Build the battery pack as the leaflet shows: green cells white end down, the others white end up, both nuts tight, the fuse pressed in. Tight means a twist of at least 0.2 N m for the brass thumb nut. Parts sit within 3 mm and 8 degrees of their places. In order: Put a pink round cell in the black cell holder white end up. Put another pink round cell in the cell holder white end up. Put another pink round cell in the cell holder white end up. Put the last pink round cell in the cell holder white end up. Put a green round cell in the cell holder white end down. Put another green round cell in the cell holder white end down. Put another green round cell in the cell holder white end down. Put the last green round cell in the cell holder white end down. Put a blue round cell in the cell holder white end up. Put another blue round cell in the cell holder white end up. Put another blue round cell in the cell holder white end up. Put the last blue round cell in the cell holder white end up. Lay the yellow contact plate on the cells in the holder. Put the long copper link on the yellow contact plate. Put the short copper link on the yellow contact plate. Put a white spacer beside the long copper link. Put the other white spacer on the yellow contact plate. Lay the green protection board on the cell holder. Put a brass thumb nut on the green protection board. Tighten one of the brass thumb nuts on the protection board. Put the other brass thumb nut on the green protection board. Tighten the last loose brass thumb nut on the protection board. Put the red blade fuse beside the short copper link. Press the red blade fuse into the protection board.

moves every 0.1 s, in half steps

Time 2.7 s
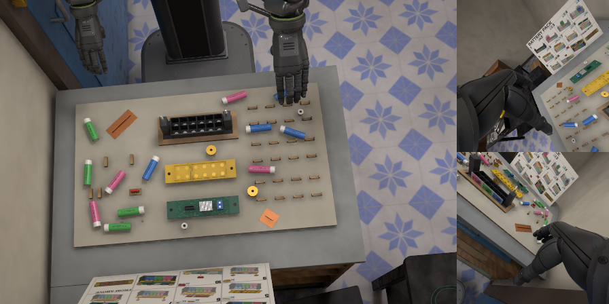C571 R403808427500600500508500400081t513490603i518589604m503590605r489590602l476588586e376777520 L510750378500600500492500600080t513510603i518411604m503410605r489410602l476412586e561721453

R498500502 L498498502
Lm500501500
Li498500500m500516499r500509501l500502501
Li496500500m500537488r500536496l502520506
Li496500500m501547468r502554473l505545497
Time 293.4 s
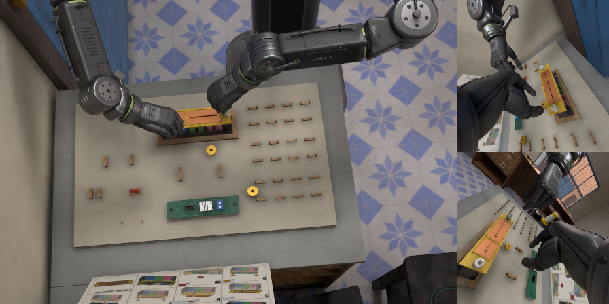C571 R448797371514598488599485492013t513521605i513558605m505536562r491534555l482532550e404734443 L479795387499600499594502533013t512479605i513443605m506463562r492466555l482468550e575750409

R502432502e501442496 L502432502e496438499
R502438502e503442496 L502440502e496442499
R502442502e503446496 L502442502e496444499
R502446502e503448494 L501448504e498448502
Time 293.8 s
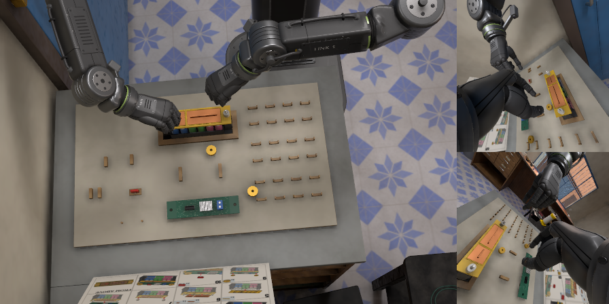C571 R448787370514598488599485492013t513521605i513558605m505536562r491534555l482532550e404725444 L479785387499600499594502533013t512479605i513443605m506463562r492466555l482468550e575740409

R503444505e503446494 L501446504e498446502
R501444504e503444494 L503446505e498446502
R501450504e503444493 L504450503e498448502
R502466502e503460493 L504464503e498462502
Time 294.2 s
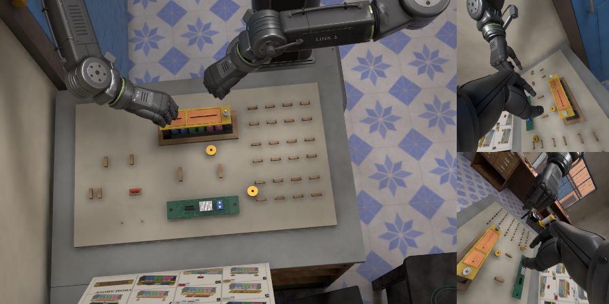C571 R448778371514598488599485492013t513521605i513558605m505536562r491534555l482532550e404715444 L479776387499600499594502533013t512479605i513443605m506463562r492466555l482468550e575731409

hold
hold
hold
L502498502
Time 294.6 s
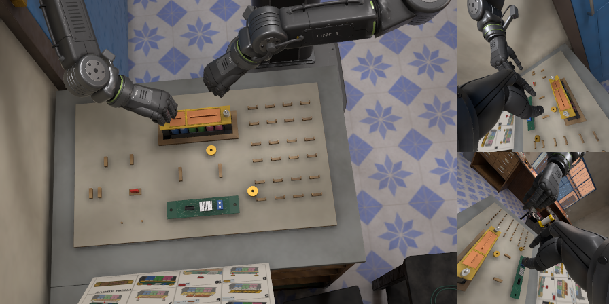C571 R448776370514598488599485492013t513521605i513558605m505536562r491534555l482532550e404713443 L479774387499600499594501533013t512479605i513443605m506463562r492466555l482468550e575729409

hold
hold
B500497500
B500487500
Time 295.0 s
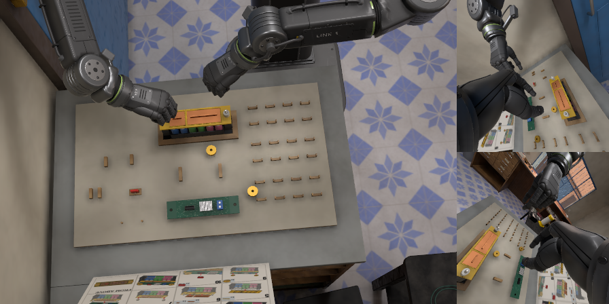C571 R448776370514598488599485492013t513521605i513558605m505536562r491534555l482532550e404713443 L478774387499600499594502533013t512479605i513443605m506463562r492466555l482468550e575729409

B500475500
B500466500
B500464500
B500470500
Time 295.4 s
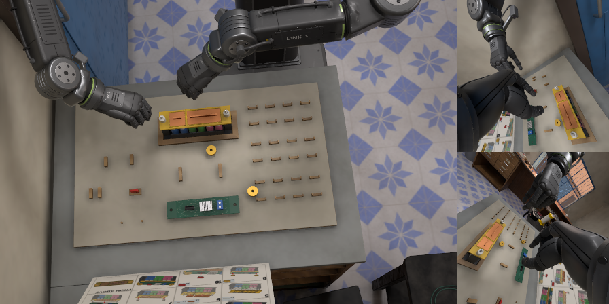C571 R432777369515598488598485492013t513521605i513558605m505536562r491534555l482532550e390713442 L462774386499600499594501533013t512479605i513443605m506463562r492466555l482468550e561729408

B500483500
hold
hold
hold
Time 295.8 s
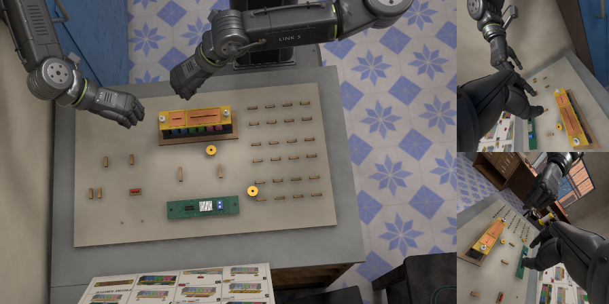C571 R432776369514598488599485492013t513521605i513558605m505536562r491534555l482532550e386713442 L463774385498600499594502533013t512479605i513443605m506463562r492466555l482468550e559729408

hold
hold
hold
L500498502
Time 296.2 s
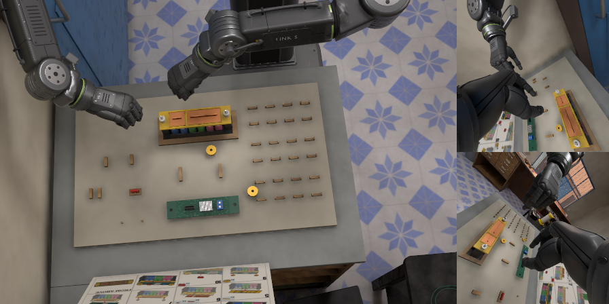C571 R429777369515598488598484492013t513521605i513558605m505536562r491534555l482532550e386713442 L460774385499600499594501533013t512479605i513443605m506463562r492466555l482468550e557729408

hold
hold
L506498503
Re502518500
